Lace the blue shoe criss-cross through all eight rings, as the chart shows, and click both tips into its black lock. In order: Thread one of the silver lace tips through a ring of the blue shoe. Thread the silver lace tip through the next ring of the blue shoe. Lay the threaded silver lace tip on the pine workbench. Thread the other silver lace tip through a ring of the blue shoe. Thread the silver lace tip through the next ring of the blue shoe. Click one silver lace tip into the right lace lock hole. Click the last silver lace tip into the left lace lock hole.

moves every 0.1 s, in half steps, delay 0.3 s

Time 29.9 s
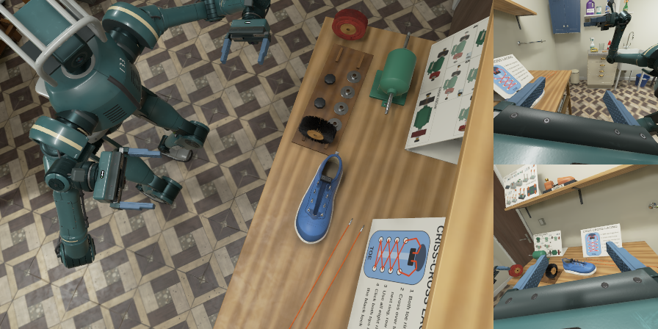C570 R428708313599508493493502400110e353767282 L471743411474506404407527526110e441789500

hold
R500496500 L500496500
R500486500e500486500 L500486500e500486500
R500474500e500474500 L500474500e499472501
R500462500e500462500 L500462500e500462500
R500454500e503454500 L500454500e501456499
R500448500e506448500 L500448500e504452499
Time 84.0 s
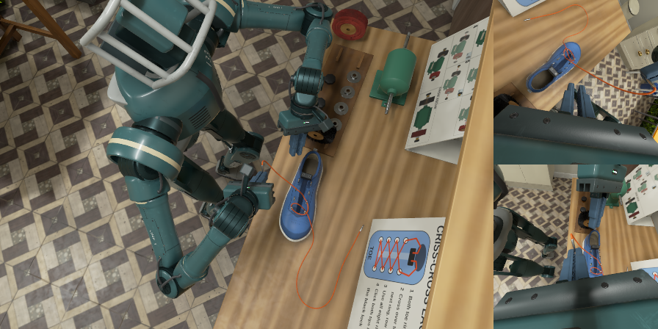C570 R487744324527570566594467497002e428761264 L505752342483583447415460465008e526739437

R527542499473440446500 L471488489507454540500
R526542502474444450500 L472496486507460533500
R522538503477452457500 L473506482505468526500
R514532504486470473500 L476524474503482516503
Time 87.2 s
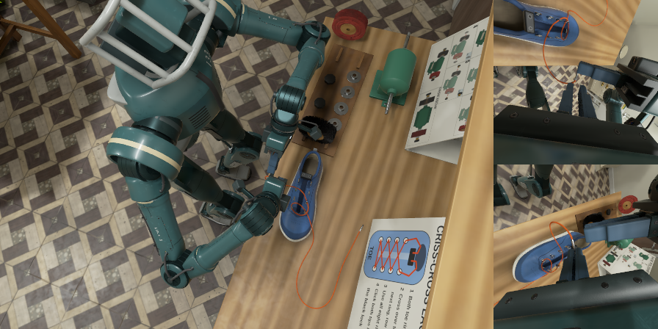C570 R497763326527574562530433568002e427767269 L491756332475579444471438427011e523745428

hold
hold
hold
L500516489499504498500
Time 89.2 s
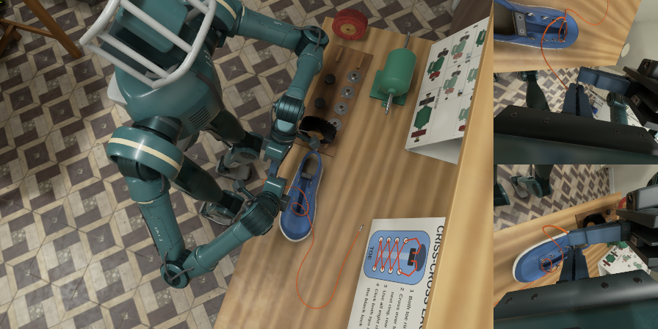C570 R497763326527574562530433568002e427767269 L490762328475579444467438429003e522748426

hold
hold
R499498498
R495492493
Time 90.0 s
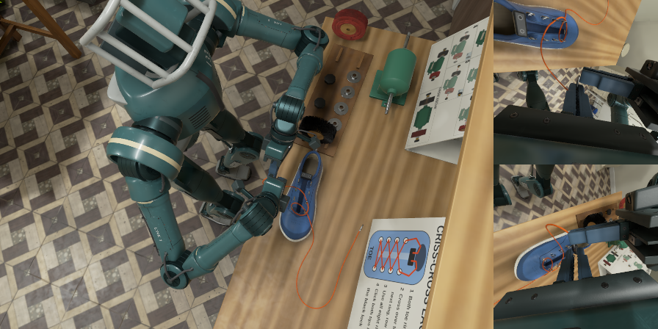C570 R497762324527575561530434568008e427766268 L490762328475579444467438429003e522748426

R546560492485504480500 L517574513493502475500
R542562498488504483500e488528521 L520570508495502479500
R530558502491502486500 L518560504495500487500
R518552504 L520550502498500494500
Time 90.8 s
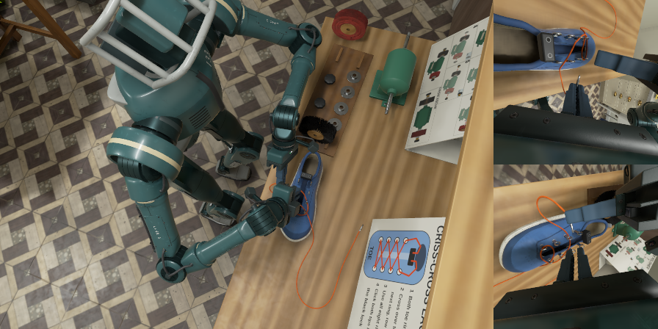C570 R508781323542575551520438575008e421773273 L498787331490579439453442433003e518758436

hold
L500500500
hold
R501500497498500501500
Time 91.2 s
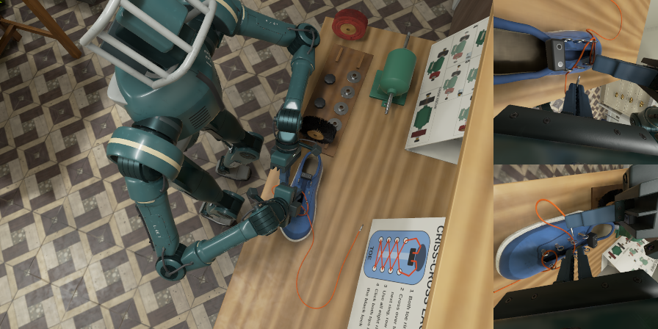C570 R509785323542575551520438575008e421774274 L499790331490579439453442433003e517759437

R500502489496498506500
R499502479495496515500
R497502467493494522500
R496504457490492527506
R495508455489492529500
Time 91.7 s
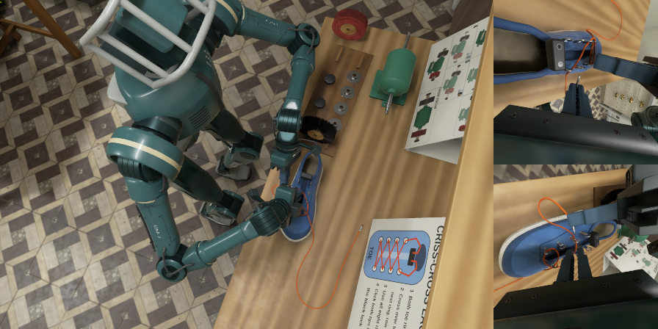C570 R509785321537578549522441577008e423772272 L499790331490579439453442433003e517759437

R496512459486492528500
R498522471483494519500
R500530481481498511500e517498505
R500530487483500506497e511504507
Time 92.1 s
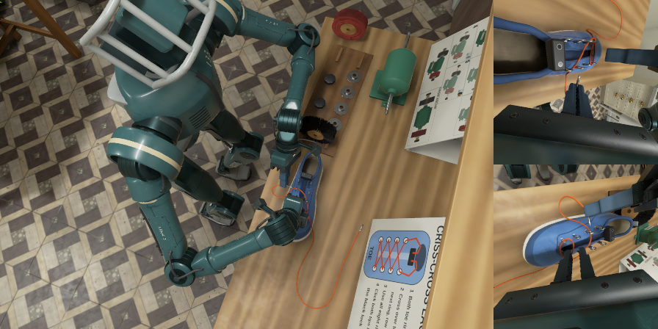C570 R508787312517588544529453583014e431767269 L499790331490579439453442433003e517759437

R501522491487502505500
R501512496
R499504498498500501500
hold
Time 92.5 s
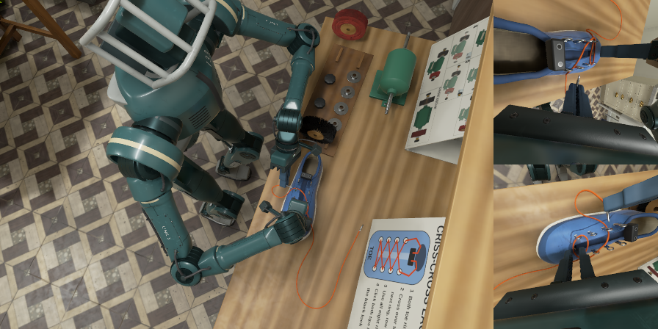C570 R508793309511594533531465589011e434767270 L499790331490579439453442433003e517759437

R500500500
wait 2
R501506504
R502512506
R502516506
R502514506
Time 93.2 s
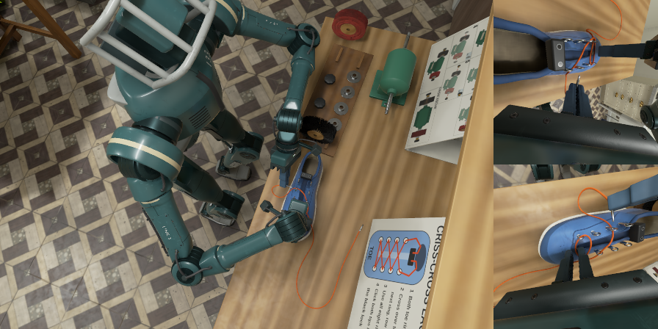C570 R508793308511594532531466589011e434767270 L499790331490579439453442433003e517759437

R501508504
hold
R500500500
hold
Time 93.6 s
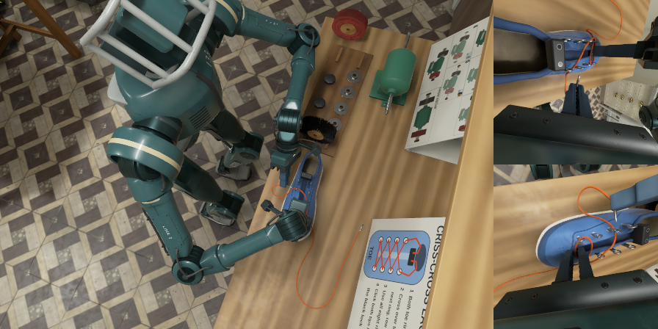C570 R508796310511594532531466589011e434768271 L499790331490579439453442433003e517759437

hold
R500502500
hold
R501502502
R501502502500500500489
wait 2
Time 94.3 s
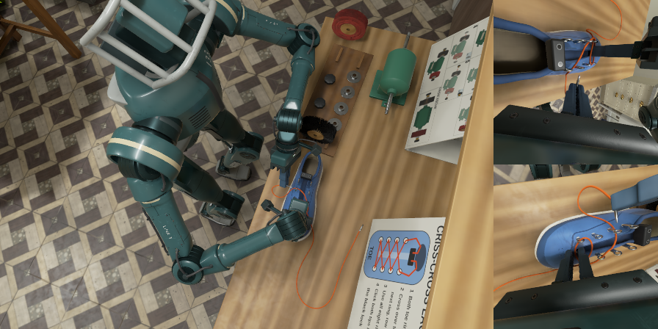C570 R508797310511594532531466589011e434768271 L499790331490579439453442433003e517759437

R499504498500500500500
hold
hold
R499496498
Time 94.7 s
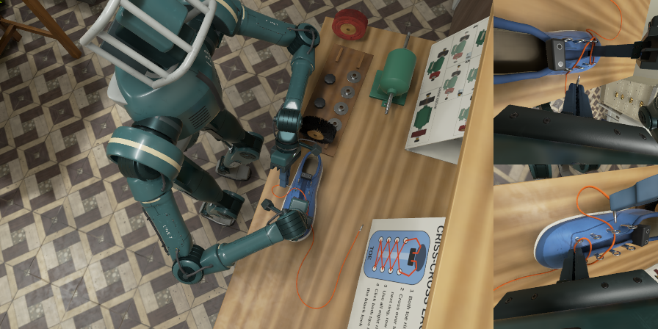C570 R508796310511594533530465589001e434768271 L499790331490579439453442433003e517759437

R497490499
R498480501
R499476503
R503476508
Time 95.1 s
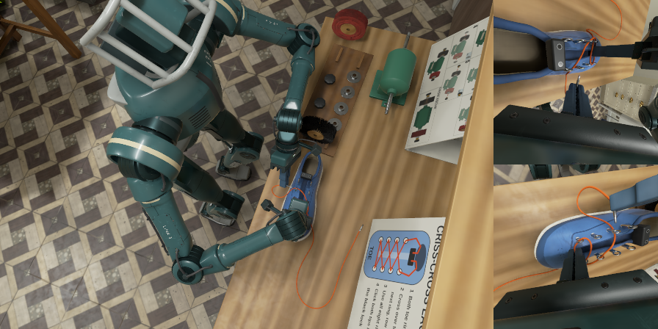C570 R508796310511594532531466589001e434767271 L499790331490579439453442433003e517759437

R505478513
R507486521500494500500
R508496523501488502500e524490502
R506506517501486510500e527482497
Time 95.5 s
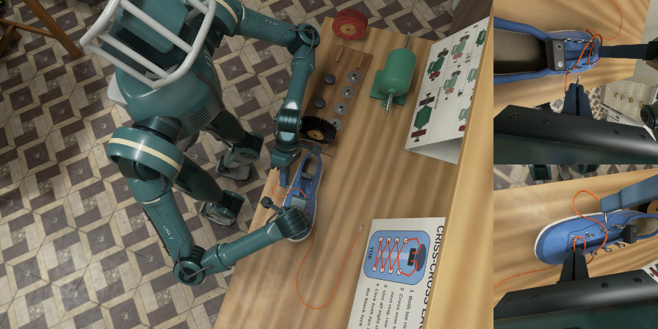C570 R509790312511594532531466589001e436766271 L499790331490579439453442433003e517759437

R502514512504490518500e529480498
R501516508506494517500e525482500
R501512504505496513500e519486500
R500506500503498508500
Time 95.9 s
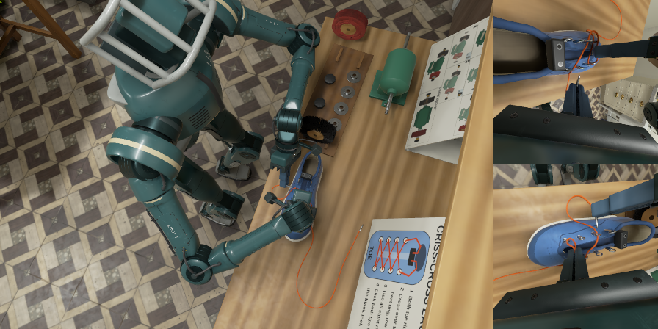C570 R510791315502594534525466591001e442763271 L499790331490579439453442433003e517759437

hold
hold
R500500500500500500510
R500500500500500500507
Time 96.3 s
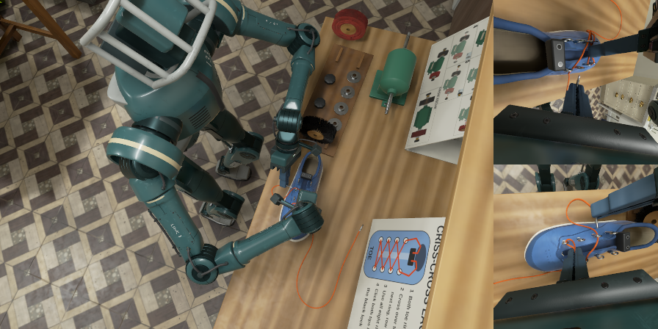C570 R510793316495593536526466590001e444761271 L499790331490579439453442433003e517759437

hold
R499494498
R501490496e503486490
R501492496
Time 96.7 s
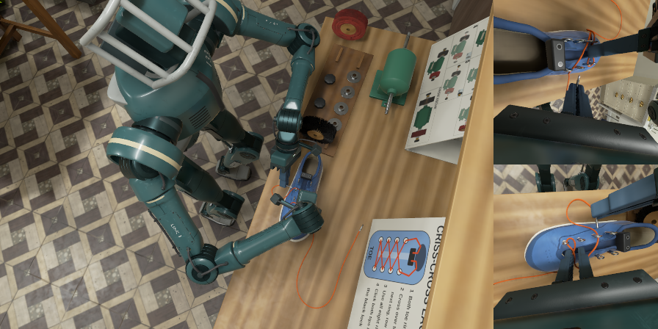C570 R510793316495593536526466590007e444761271 L499790331490579439453442433003e517759437

R501496497
hold
hold
R500492500
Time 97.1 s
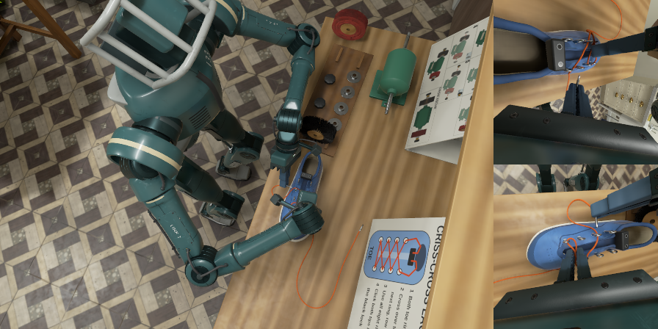C570 R510791315495593536526466591007e445759269 L499790331490579439453442433003e517759437

R498484501
R499478504501502497500
R498476507504504492500
R500482511507508485500
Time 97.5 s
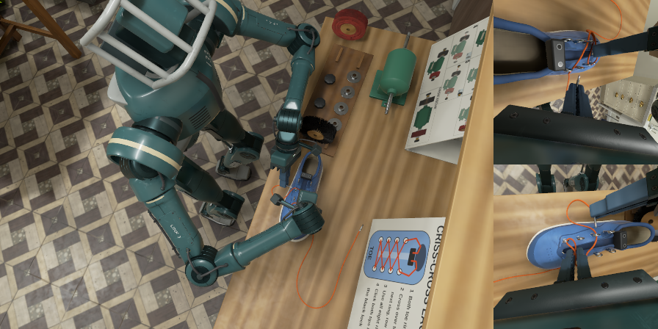C570 R510790315495593536526466590007e445759269 L499790331490579439453442433003e517759437

R498490513511510477500
R499494515512512475500
R499494515512512475500
R498494518514510472500
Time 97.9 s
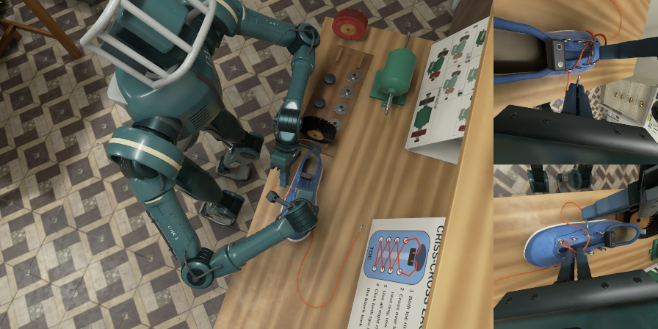C570 R510786318507591541526459587007e440760267 L499790331490579439453442433003e517759437

R498494518514510472500
R497494516512512475500
R499494515513512476500
R500500511509508484500
